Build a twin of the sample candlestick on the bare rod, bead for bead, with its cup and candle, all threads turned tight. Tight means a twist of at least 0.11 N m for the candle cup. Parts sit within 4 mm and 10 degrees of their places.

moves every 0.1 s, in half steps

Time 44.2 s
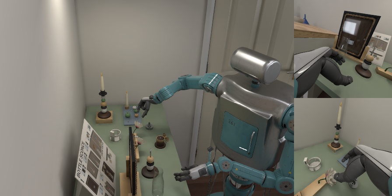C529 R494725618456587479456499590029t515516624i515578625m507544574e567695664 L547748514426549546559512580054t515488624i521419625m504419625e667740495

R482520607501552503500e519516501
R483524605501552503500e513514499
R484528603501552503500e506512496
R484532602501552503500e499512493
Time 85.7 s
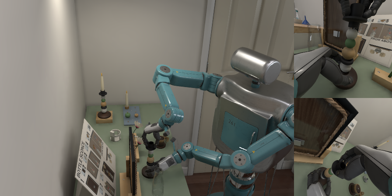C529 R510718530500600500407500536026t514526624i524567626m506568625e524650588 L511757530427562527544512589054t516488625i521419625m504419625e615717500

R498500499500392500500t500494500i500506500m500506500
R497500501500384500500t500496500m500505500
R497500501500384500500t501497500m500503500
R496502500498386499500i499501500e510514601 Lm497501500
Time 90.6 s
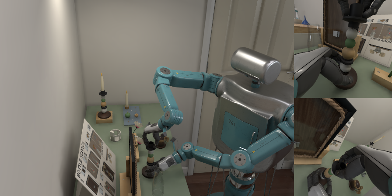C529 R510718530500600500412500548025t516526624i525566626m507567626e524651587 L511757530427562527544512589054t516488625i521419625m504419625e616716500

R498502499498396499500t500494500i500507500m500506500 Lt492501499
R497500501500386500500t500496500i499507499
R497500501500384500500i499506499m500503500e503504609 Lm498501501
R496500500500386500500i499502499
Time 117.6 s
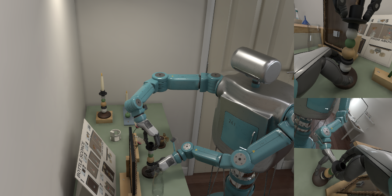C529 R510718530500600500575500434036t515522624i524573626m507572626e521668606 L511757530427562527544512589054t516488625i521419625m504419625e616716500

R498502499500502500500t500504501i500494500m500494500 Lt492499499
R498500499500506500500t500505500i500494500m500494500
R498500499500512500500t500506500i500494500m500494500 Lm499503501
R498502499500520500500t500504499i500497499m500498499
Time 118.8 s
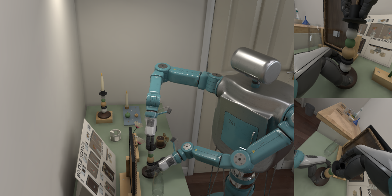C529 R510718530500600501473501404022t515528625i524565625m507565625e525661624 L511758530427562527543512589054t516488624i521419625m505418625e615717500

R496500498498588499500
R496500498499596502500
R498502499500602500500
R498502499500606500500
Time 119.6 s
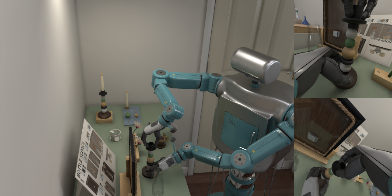C529 R510718530500600499402500520022t515528625i524565625m507565626e521661597 L511757530427562527544512589054t516488624i521419625m504418625e616716500

R498504499503604499500e517456405
R498502499502572501500e516462435
R498502499500530500500
hold
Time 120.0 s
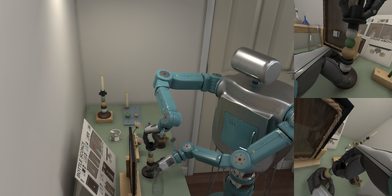C529 R510719530499600500424500565022t515528625i524565625m507565626e524655583 L511757530427562527544513589054t516488624i521419625m504418625e615716500

Lm498503501
Rt502508498i499496499m499496498
Rt501503499i500498499m500498499
R498502499500496500500t500499500i500501500m500501500e503486499
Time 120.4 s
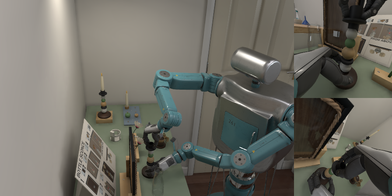C529 R510719530500600500424500565022t515528625i524566625m506566625e524655583 L511757530427562527544513589054t516488624i521419625m504419625e616716500

R498500499500476500500i500501500e503472510
R498502499501452498500t499498500i500502500m500502500
R497502501501426498500t499498500i500502500m500502500
R498502499500404500500t500495500i500504500m500505500 Lm498503500
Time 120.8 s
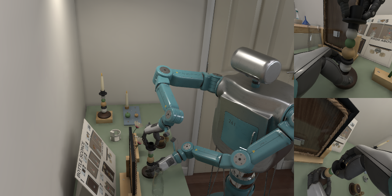C529 R510719530500600500407500537027t515526625i524568625m507568626e523651590 L511757530427562527544513589054t516488624i521419625m504419626e616716500

R498500499500392500500t500495500i500504500m500505500
R496500500500390500500
R496502500498390499500e506510606
R496502500499390497500
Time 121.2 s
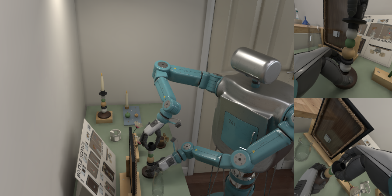C529 R510718530500600500409500458035t514521625i524572625m507573626e523653611 L511757530427562527544513589054t516488624i521419625m504419625e616716500

R496500500501400498500
R494500500500412500500e511504548
R494502498498418499500t501500500
R496500498498422499500
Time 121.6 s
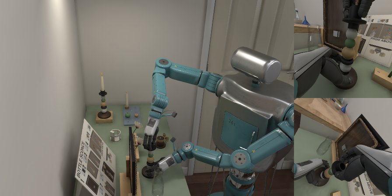C529 R510718530500600500458500409036t515521625i524572625m507573626e525654622 L511757530427562527544513589054t516488624i521419625m504419625e616716500

R497502501500424500500
R498502499500424500500e493534491
R499502497500418500500e489556480
R498504499500412500500e487560464
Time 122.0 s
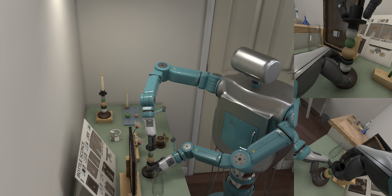C529 R510718530500600500513500401036t515521625i524572625m507573626e524661621 L511757530427562527544513589054t516488624i521419625m504418625e616716500

R497504501500404500500
R497504501500396500500
R496502498498420499500
R496502498500462500500
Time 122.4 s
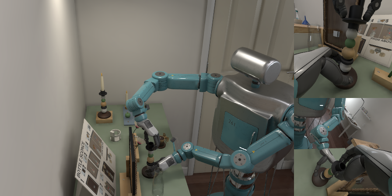C529 R510718530500600499569500428036t515521625i524572625m507573626e521668607 L511757530427562527544513589054t516488624i521419625m504419625e615717500

R497502501502490501500 Lm498503500
hold
Rt500501500m500499500
R496502498500502500500t500506500i500495500m500494500
R497502501500504500500
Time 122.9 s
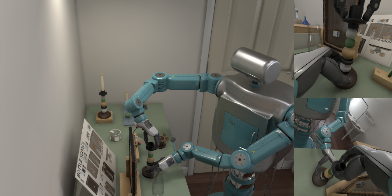C529 R510718530500600500575500434033t515523625i524571625m507571626e521668606 L511757530427562527544512589054t516488624i521419625m504418625e616717500

R497504501500508500500t500505500i500495500m500494500
R498504499500514500500t500505500i500495500m500495500
R499502497500532500500t500503499i499499500m500498499
R498500499500556500500t501507498i499498499m500497498
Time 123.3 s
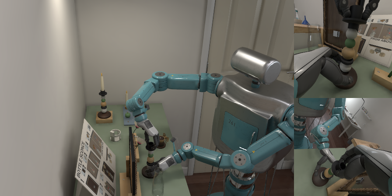C529 R510719530500600500566500425024t515526625i524565625m507565626e521668610 L511757530427562527544512589054t516488624i521419625m504418625e616717500

R498502499500576500500t501511497i499497499m500496498e511484563
R499500497500586500500
R499500497499588497500t501510498i500495499
R499500497499586497500
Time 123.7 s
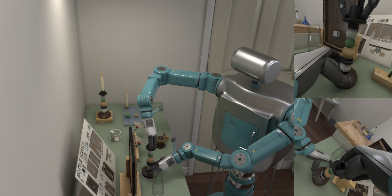C529 R510719530499600501511501401023t515528624i524565625m507565625e524664622 L511757530427562527544512589054t516488624i521419625m504418625e616716500

R498500499498584499500 Lm498504500
R496500498500584500500t502511497i499496499
R496500498500586500500
R496500498500592500500
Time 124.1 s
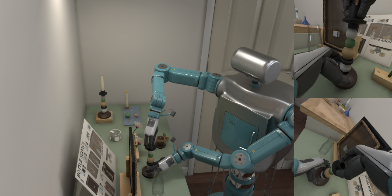C529 R510719530500600500451500413022t514528624i524565625m507566625e524662624 L511757530427562527544512589054t516488624i521419625m504419625e616716500

R496502498500600500500
R496502498500606500500e484494424
R498502499500608500500
R498502499500608500500
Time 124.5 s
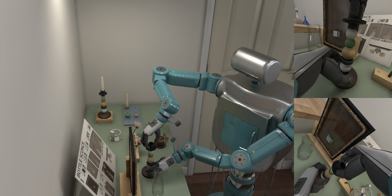C529 R510719530500600499405500470022t514528624i524565625m507566625e521662610 L511757530427562527544512589054t516488624i521419625m504418625e615717500

R498502499502608501500e497502397
R499502497503608499500e505482394
R498502499503608499500e514458398
R496502498503592499500t504509498m499494498e518452419
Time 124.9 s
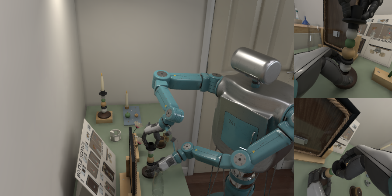C529 R510719530500600498412501547022t514529624i524565625m507566625e522658589 L511757530427562527544512589054t516488624i521419625m504418625e615717500

R496502498503552499500
R497500501
hold
hold
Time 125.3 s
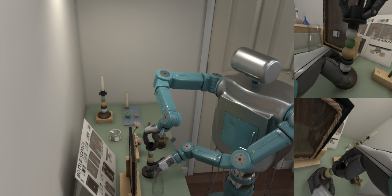C529 R510719530500600499424500565022t515529624i524565625m506566625e524655583 L511757530427562527544512589054t516488624i521419625m504419625e616716500

Rt502506499i500498500m500497499e502494496
R498502499500494500500t500501500i500499500m500499500e503482497
R498502499500472500500t500499500i500501500m500501500e502476512
R500502500500446500500t500499500i500502500m500502500
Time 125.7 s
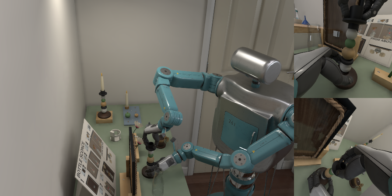C529 R510719530500600500416500554024t515527624i524566625m506567626e524652584 L511757530427562527544512589054t516488624i521419625m504419625e616716500

R499502502501418498500t500498500i500502500m500502500
R497502501501398498500t500498500i500503500m500503500
R497500501500390500500t500495500i500505500m500504500
R497500501500388500500 Lm498504501
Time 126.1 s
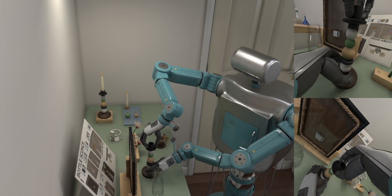C529 R511719530500600500402500481032t515524624i524570625m506571626e522651601 L511757530427562527544512589054t516488624i521419625m504419625e616716500

R496500500500386500500e508508607
R494500498498388499500
R494500498498400499500
R496502500499414497500
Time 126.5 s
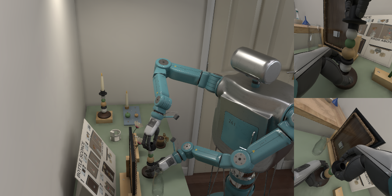C529 R510718530500600500437500422035t515522624i524572625m506572626e524653620 L511757530427562527543513589054t516488624i521419625m504419626e616716500

R496502498501422498500
R496502498500426500500
R496502500498428499500 Lm498503500
R497504503498430499500e494532493
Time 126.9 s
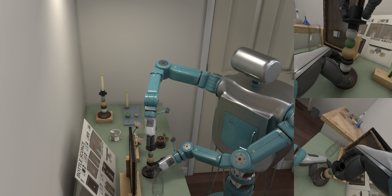C529 R510718530500600500494500400035t515522624i524572625m506572626e525656623 L511757530427562527543513589054t516488624i521419625m504419626e616716500

R497504501498454499500
R500502500500482500500
hold
R498502499 Lm498503500
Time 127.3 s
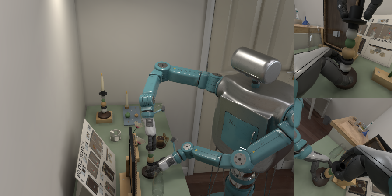C529 R510718530500600500508500400035t515522624i524572625m506572626e524659622 L511757530427562527544513589054t516488624i521419625m504419625e616716500

Rt500503500i500497500m500497500
Rt500505500i500495500m500495500
R498504499500504500500i500495500m500495500
R498504499500510500500t500504500i499494500m500494500 Lt493499499
R498502499500518500500t500504500
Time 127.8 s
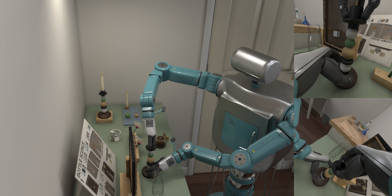C529 R510719530500600500505500400025t515526624i524566626m506567626e524659622 L511757530427562527544513589054t516488624i521419625m504418625e616716500

R496502498502540501500t501500500i500499500m500499500
R496502498503562499500t501504499i500499499m500498499
R498502499501574498500t501508498i500497499m500496498e502496505
R498502499498578499500t501510498i499495499m500495498
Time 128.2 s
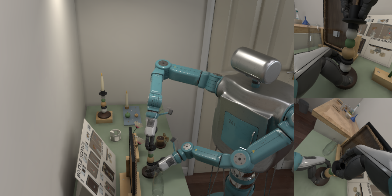C529 R510719530500600501466501406023t514527624i524565625m506565625e525657623 L511757530427562527544513589054t516488624i521419625m504419625e616716501

R496500498497584501500t502509498
R496500498500592500500t503509498i499495499m500494498
R496502498500600500500e486488434 Lt493498500
R498502499500606500500
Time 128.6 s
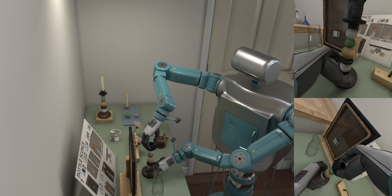C529 R510719530500600500415500447022t513528624i524564625m507565625e523656615 L511758530427562527544513589054t516488624i521419625m504418625e616716501

R498502499500608500500
R498502499500610500500e497496397 Lm498504500
R498502499500610500500t505510498
R498502499503608499500e510496401
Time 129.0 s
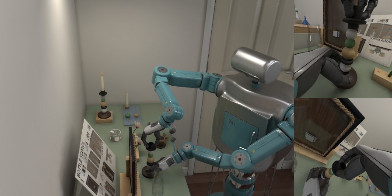C529 R510719530500600499403500525021t512528624i524564625m507565625e522656594 L511757530427562527544513589054t516488624i521419625m504418625e616716500

R498502499503598499500e518476414
R498502499502560501500e515476448
Rt507509498m499493498
hold
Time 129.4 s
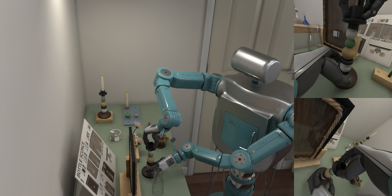C529 R510719530500600500424500565021t512528624i524564625m507566626e524652582 L511757530427562527544512589054t516488624i521419625m504418625e616716500

hold
Rt505507499i499497499m500495498
R498502499498494499500t501502500i500499500m500499500
R500502500498472499500t499499500i500501500m500501500
R500502500500448500500t500499500i500501500m500501500
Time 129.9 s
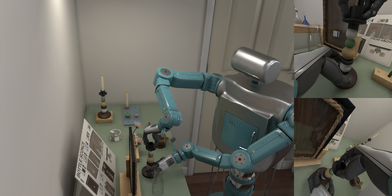C529 R510719530500600499418500558023t512528624i525565626m506567626e524652585 L511757530427562527544512589054t516488624i521419625m504419625e616716500

R497502501501420498500t500498500i500502500m500502500e494484558
R497502501501398498500t500497500i500502500m500503500
R497502501500388500500t500494500i500506500m500506500
R497502501498388499500t502495500i499506500e500506610
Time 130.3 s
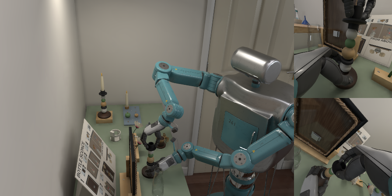C529 R510719530500600500400500491030t512524624i525568626m506570626e523650601 L511757530427562527544512589054t516488624i521419625m504418625e616716500

R496500500498388499500t502497500m500504499
R494500498500388500500t502499500e510512591
R494500498500400500500m500500499
R494500498499416497500t501500500m500499500
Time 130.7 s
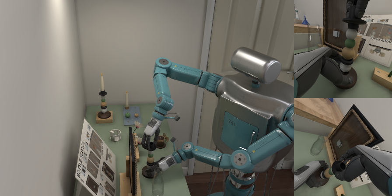C529 R510719530500600501437500422037t514521624i524573626m506573625e524652620 L511757530427562527544512589054t516488624i521419625m504418625e616716500

R494500500499424497500
R496502500498426499500
R497504501497428501500
R497504501499430502500e493540495 Lt492499499
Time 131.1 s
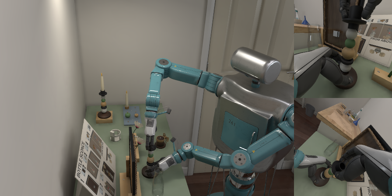C529 R510719530500600500487500401036t515521624i524573626m506572625e525655623 L511757530427562527544512589054t516488624i521419625m504418625e616716500

R498502499500452500500 Lm498505499
hold
R500502500500496500500
hold
